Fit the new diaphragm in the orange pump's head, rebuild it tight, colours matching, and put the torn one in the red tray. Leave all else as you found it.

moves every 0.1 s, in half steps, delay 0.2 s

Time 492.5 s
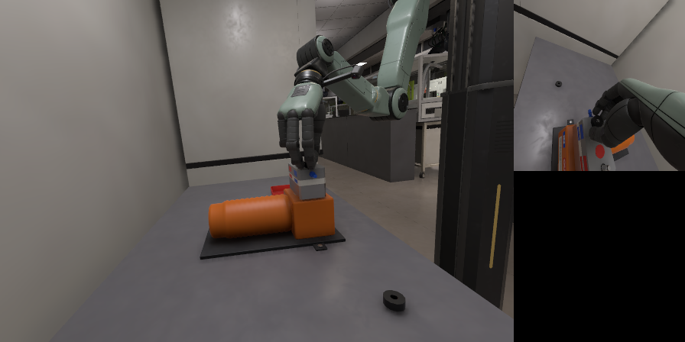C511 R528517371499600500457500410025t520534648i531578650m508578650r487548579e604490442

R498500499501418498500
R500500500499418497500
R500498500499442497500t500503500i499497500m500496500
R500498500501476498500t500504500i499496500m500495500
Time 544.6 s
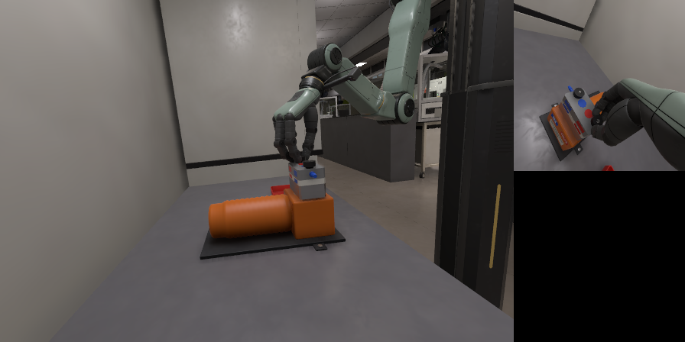C511 R527517391501600500408500461017t517538648i531574649m508575649r487550570e619495449

R500498500500572500500
R500498500500576500500t509522493i498490497r500502499
R500496500502580501500
R499498502502582501500t511521493i498491497
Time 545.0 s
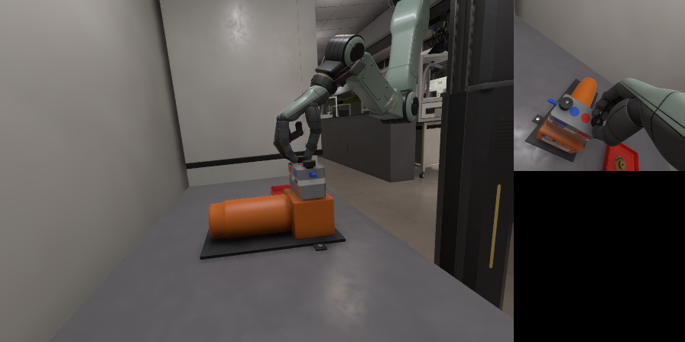C511 R527517391500600499401500515017t515538648i531573649m509575650r487551568e617494443

R501498503500578500500t509516496i498494498m499490496
R501496503501548498500t504505499i499499500m500497499r500499500
Rt501499500i500501500m500501500
R501498503500498500500t502499500
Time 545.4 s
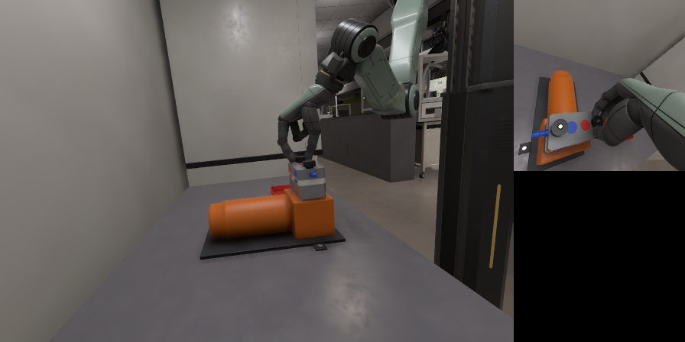C511 R526517391499600500421500561017t512538648i532573649m509576650r487552568e611489433

R502498501500486500500t502499500i500501500m500501500
R502498501500460500500i500501500m500501500
R499500502500434500500t502498500i499502500m500503500
R501500503500422500500
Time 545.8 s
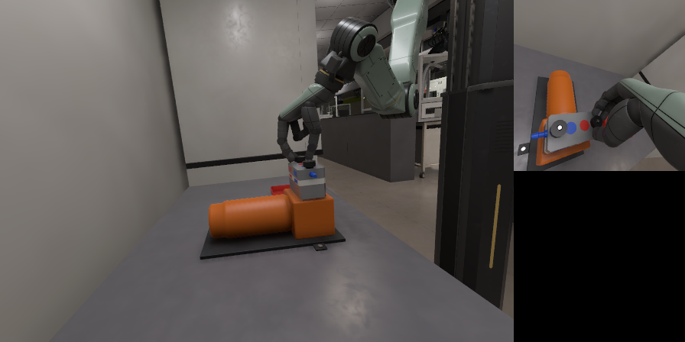C511 R526517391500600500413500550021t514536648i532575650m509577650r487551568e613491436

R502500501500420500500t501498500m500501500
R502500501497424501500t500499500
R500500500497426501500
R500500500499428502500t500501500
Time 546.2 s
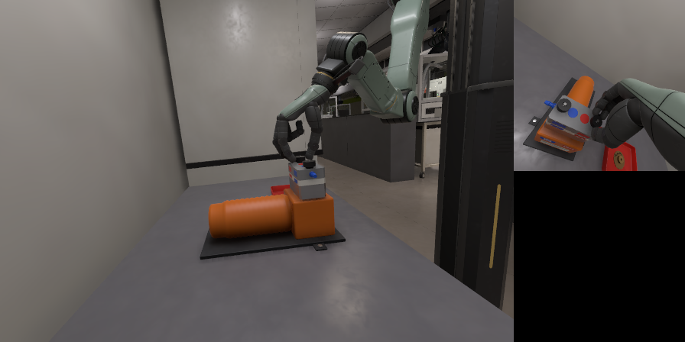C511 R527517391500600500400500493025t515534648i531577650m509579650r487551568e618494446

R500500500500430500500
R499500502498432499500t501500500r500499504
R499500502498430499500i500501500
R500500500498428499500
